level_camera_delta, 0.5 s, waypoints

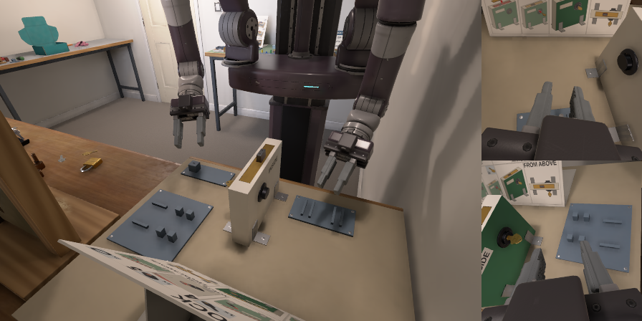R -145 312 554, 2 60 -80, -99 11 5, 50. L 190 362 425, -53 57 -63, -76 0 64, 27. Base. Camera 491, -2 56 83, 100 3 0

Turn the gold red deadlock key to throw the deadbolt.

R494493504496504512500 L500500500 B500500500
